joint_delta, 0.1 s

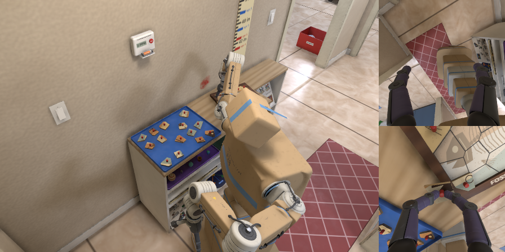R joints 42 135 -123 86 -16 37 -97, -140 -704 75, 0 1 -100, -89 45 0, 6, tips 0 -12 146, 0 11 147. L joints 119 25 -98 111 -83 22 -94, 370 163 181, 1 0 -100, 0 -100 0, 126, tips 0 75 146, 0 -74 147. Torso joints 415. Base. Camera 548 621 1286, -23 -67 -70, -95 31 1

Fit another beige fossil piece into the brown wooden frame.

R564466412364521573423494t500510496i500484493 L499500499500500499500500 B500500500
